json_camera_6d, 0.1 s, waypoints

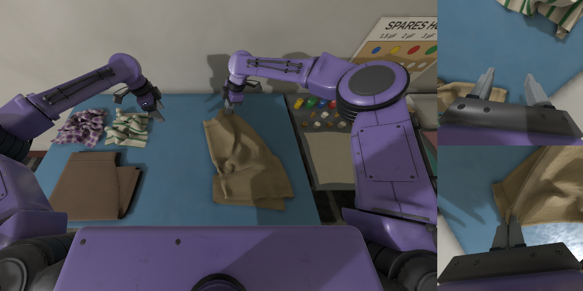R 40 -155 689, -17 50 85, 23 86 -46, 6. L -241 -134 655, 17 46 87, -22 -84 49, 60. Base. Head 0 60. Camera 1435, 0 -50 -87
{"right": {"position": [0.040, -0.155, 0.689], "rotation": [0.958, -0.116, 0.263, 0.230, 0.858, -0.458], "gripper": 0.006}, "left": {"position": [-0.241, -0.134, 0.655], "rotation": [-0.960, 0.276, 0.040, -0.222, -0.844, 0.488], "gripper": 0.060}, "base": [0.000, 0.000, 0.000], "head": [0.000, 1.047]}

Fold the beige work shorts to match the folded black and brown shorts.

{"right": {"position": [0.022, -0.159, 0.678], "rotation": [0.954, -0.107, 0.282, 0.227, 0.869, -0.439], "gripper": 0.007}, "left": {"position": [-0.251, -0.132, 0.650], "rotation": [-0.961, 0.275, 0.038, -0.222, -0.843, 0.489], "gripper": 0.060}, "base": [0.001, 0.000, 0.000], "head": [0.000, 1.047]}
